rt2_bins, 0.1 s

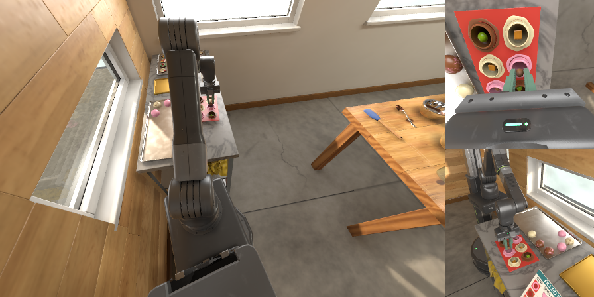R 647 -245 64, 0 0 -100, -22 -98 0, 17. Base. Camera -101 -28 692, 52 -21 -83, -37 -93 0

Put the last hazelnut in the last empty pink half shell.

0 128 128 126 128 128 128 223 128 128 128
